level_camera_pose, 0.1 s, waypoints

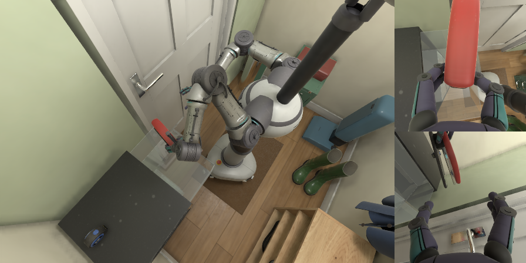R -45 660 414, -74 -3 -67, -15 -97 21, 77, tips 0 -45 96, 8 44 97, -8 44 97. L -86 671 227, -38 82 43, 75 0 66, 22, tips 0 16 95, 8 -17 97, -8 -17 96. Camera 1708, 1 92 38, 100 -1 0
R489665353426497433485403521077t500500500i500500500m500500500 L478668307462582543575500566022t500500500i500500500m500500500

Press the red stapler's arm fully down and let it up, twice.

R485667347427496432491402515077 L482666308468582548583500556007t500468476i500530483m500528485
